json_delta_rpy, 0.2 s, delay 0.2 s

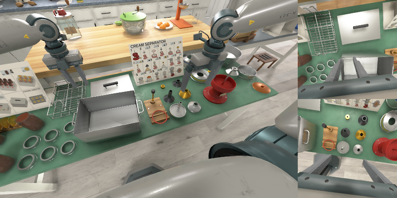R 421 -364 260, 0 0 -100, 0 -100 0, 128. L 634 177 240, -1 0 -100, 0 -100 0, 45. Base. Camera 126 -25 652, 58 -19 -79, -32 -95 0

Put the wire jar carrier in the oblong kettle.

{"left": {"position": {"x": 31.5, "y": 35.2, "z": -13.8}}}
